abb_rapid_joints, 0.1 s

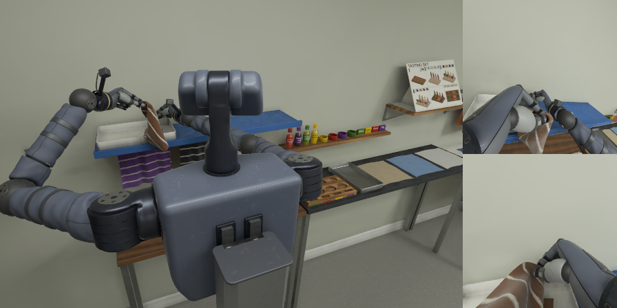R joints 79 6 -63 48 19 -22 96, 841 40 1386, 54 71 -44, 83 -35 44, 0, tips 14 41 126, 16 54 126, 6 45 63, -10 43 56, -22 42 51. L joints 80 49 -46 103 82 -53 68, 594 112 1517, 13 -86 -50, -98 -3 -21, 0, tips 14 -41 124, 17 -52 126, 6 -45 63, -11 -43 56, -22 -42 51. Torso joints 923. Base. Camera -455 174 1816, 83 -32 -45, -37 -93 -1
T_ROB_R: MoveAbsJ [78.7,5.8,-63.2,47.6,18.7,-22.1,96.4], vmax, fine, tool0;
T_ROB_R: g_MoveTo 0.0;
T_ROB_R: Set_thumb [14.5,41.1,125.8];
T_ROB_R: Set_index [16.1,54.0,126.3];
T_ROB_R: Set_middle [6.2,44.9,62.9];
T_ROB_R: Set_ring [-10.4,43.1,55.7];
T_ROB_R: Set_little [-22.0,41.9,50.9];
T_ROB_L: MoveAbsJ [79.7,49.1,-46.4,102.6,81.9,-52.7,68.3], vmax, fine, tool0;
T_ROB_L: g_MoveTo 0.0;
T_ROB_L: Set_thumb [13.7,-40.9,124.4];
T_ROB_L: Set_index [16.5,-51.7,125.7];
T_ROB_L: Set_middle [6.3,-45.0,62.5];
T_ROB_L: Set_ring [-10.5,-43.1,55.9];
T_ROB_L: Set_little [-21.9,-41.7,51.1];
Set_torso [923.4];
Set_base [0.0,0.0,0.0];

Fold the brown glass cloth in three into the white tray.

T_ROB_R: MoveAbsJ [78.7,5.9,-63.2,47.7,18.7,-22.1,96.4], vmax, fine, tool0;
T_ROB_R: Set_thumb [15.5,46.1,123.8];
T_ROB_R: Set_index [17.1,48.0,124.3];
T_ROB_R: Set_middle [6.2,43.9,66.9];
T_ROB_R: Set_ring [-10.4,41.1,58.7];
T_ROB_R: Set_little [-21.0,40.9,53.9];
T_ROB_L: Set_thumb [15.7,-50.7,121.6];
T_ROB_L: Set_index [18.3,-41.3,122.0];
T_ROB_L: Set_middle [6.3,-44.8,63.2];
T_ROB_L: Set_ring [-10.7,-43.4,55.6];
T_ROB_L: Set_little [-21.5,-41.7,51.2];
